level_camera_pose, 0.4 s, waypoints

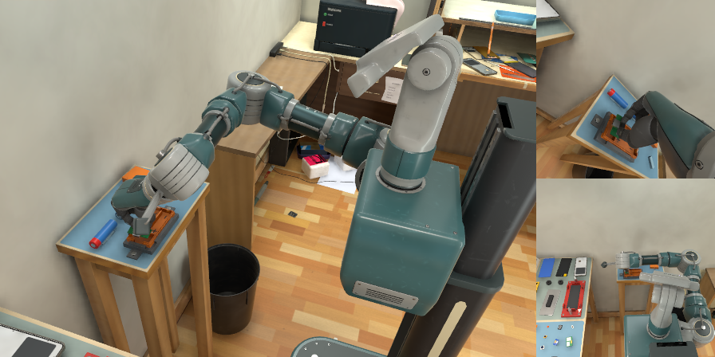R -226 608 609, 0 97 23, -95 -7 31, 1, tips 15 36 124, 16 60 125, 7 45 62, -10 43 55, -22 42 51. Base. Camera 661, 3 62 79, 100 -5 0
R444652402500597523405493531001t500500500i500500500m500500500r500500500l500500500 B500500500

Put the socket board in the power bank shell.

R444653402500598522406492534000t502515495i503486495
